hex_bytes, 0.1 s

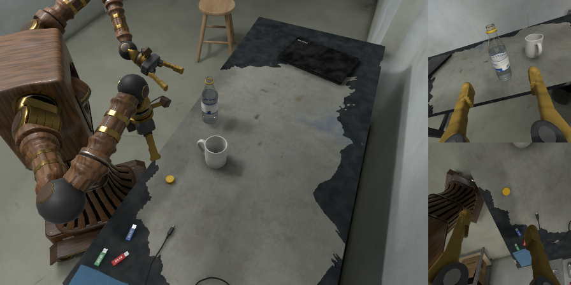R -193 702 572, 1 100 0, 47 0 -88, 100. L -157 762 944, 85 31 -43, -46 0 -89, 100. Camera 914, 0 77 63, 100 0 0

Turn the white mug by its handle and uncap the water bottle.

done
